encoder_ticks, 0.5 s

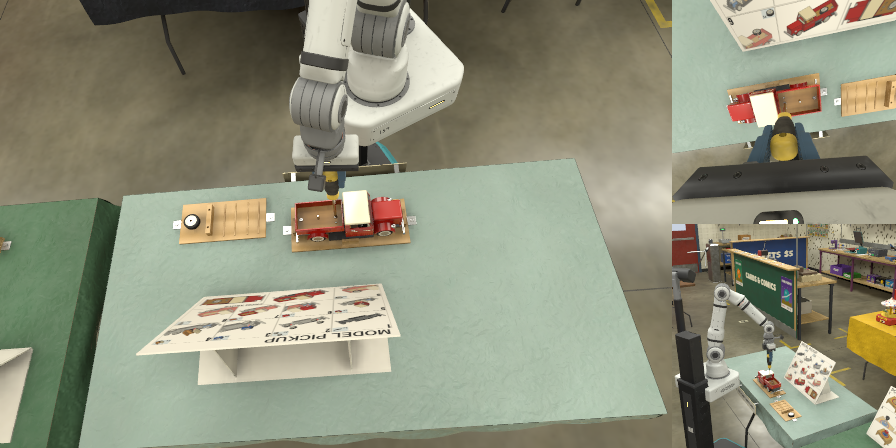R joints 47 5 132 1 43 163, 302 -254 230, 1 1 -100, -50 -86 -1, 31. Torso joints 531. Base. Camera 658 -393 892, -37 14 -92, 48 88 -6
2579,2102,3552,2057,2539,3901,31,531,0,0,2048

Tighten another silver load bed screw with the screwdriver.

2577,2095,3550,2058,2547,3639,22,531,0,0,2048
